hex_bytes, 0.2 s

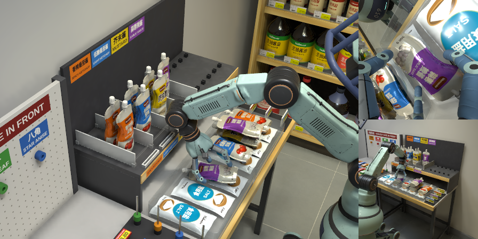R 170 1140 1260, 53 84 -8, -82 53 21, 103, tips 0 -60 147, 52 30 147, -51 30 147. Base. Camera 1214, 3 60 80, 100 -4 0

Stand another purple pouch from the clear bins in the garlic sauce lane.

805841867800800800452800800800800800800800800800800800800
